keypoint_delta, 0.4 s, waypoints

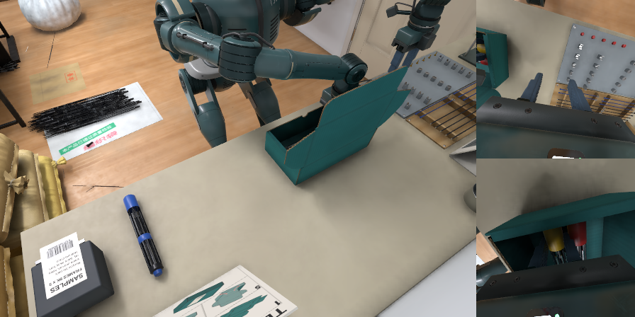R 284 643 605, 3 100 -4, 51 -5 -86, 29. L 471 506 724, 0 100 0, 86 0 50, 50. Base. Camera 666, -1 80 61, 100 1 0

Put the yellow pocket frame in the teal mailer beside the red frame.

R512503483513502473505495487 L500500500 B500500500
